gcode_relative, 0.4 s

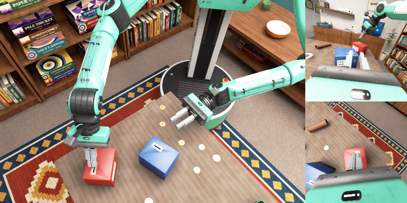R 891 -399 138, 49 4 -87, 10 -100 1, 1. L 708 -154 130, 70 -71 1, -71 -70 1, 22. Camera 1099 -178 822, -56 -9 -83, -15 99 0

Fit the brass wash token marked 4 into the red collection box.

T1 G91 G1 X0.1 Y-1.5 Z-2.9 A0.0 B-0.2 C0.5 S0.0
